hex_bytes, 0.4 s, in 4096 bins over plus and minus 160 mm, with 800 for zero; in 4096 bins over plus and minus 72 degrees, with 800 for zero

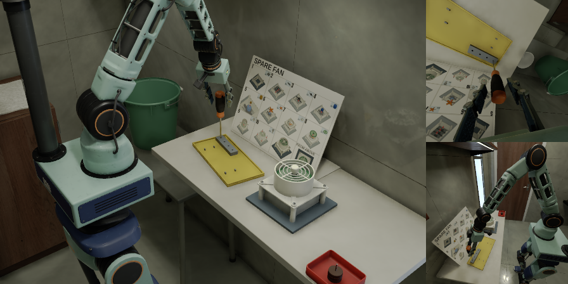R 22 773 1490, 15 91 39, -94 2 33, 56. Base. Camera 955, 0 54 84, 100 0 0

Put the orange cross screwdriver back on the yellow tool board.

82D7D281D68E6B358F982800800800
